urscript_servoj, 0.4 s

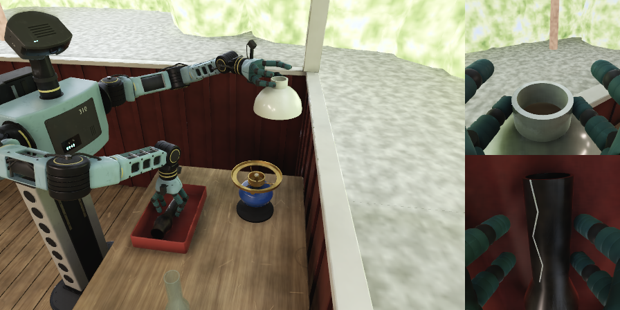R joints 92 7 -106 87 -87 79 -108, 428 25 854, -1 -9 -100, 99 13 -3, 51, tips 19 -34 131, 19 33 131, -19 33 131, -19 -33 131. L joints 88 59 -64 84 -101 24 -84, 711 297 1277, 94 -35 0, -35 -94 0, 78, tips 19 47 131, 19 -47 131, -19 -32 132, -19 32 132. Torso joints 666. Base. Camera 930 -636 1600, -31 78 -55, 93 37 0
servoj([1.6056, 0.1149, -1.8512, 1.5109, -1.5231, 1.3840, -1.8857]) # right
rq_move(140) # right
set_thumb([0.019, -0.034, 0.131]) # right
set_index([0.019, 0.033, 0.131]) # right
set_middle([-0.019, 0.033, 0.131]) # right
set_ring([-0.019, -0.033, 0.131]) # right
servoj([1.5313, 1.0312, -1.1190, 1.4599, -1.7620, 0.4145, -1.4596]) # left
rq_move(78) # left
set_thumb([0.019, 0.047, 0.131]) # left
set_index([0.019, -0.047, 0.131]) # left
set_middle([-0.019, -0.032, 0.132]) # left
set_ring([-0.019, 0.032, 0.132]) # left
set_torso([0.666])
set_base([0.000, 0.000, 0.0000])

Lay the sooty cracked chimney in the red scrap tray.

servoj([1.6203, 0.1201, -1.8393, 1.5227, -1.5122, 1.3979, -1.8818]) # right
rq_move(127) # right
set_thumb([0.019, -0.037, 0.131]) # right
set_index([0.019, 0.037, 0.131]) # right
set_middle([-0.019, 0.037, 0.131]) # right
set_ring([-0.019, -0.036, 0.131]) # right
servoj([1.5321, 1.0320, -1.1185, 1.4615, -1.7637, 0.4150, -1.4575]) # left
set_middle([-0.019, -0.021, 0.131]) # left
set_ring([-0.019, 0.021, 0.130]) # left
set_base([0.000, 0.000, -0.0002])
